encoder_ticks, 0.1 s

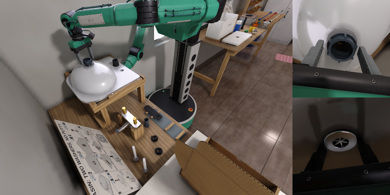R joints 25 -2 -19 53 11 77 -9, 694 -122 293, 44 6 90, 13 -99 0, 62. L joints 97 -9 -102 48 104 -85 166, 692 -123 364, 0 1 -100, 94 34 0, 68. Torso joints 704. Base. Camera 879 667 751, -43 -56 -70, -76 65 -5
2331,2030,1833,2655,2169,2922,1943,62,3150,1950,882,2600,3226,1087,3933,68,704,0,0,2048

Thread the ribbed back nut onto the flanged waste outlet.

2331,2030,1833,2660,2169,2919,1943,50,3151,1952,882,2602,3225,1087,3930,68,704,0,0,2048
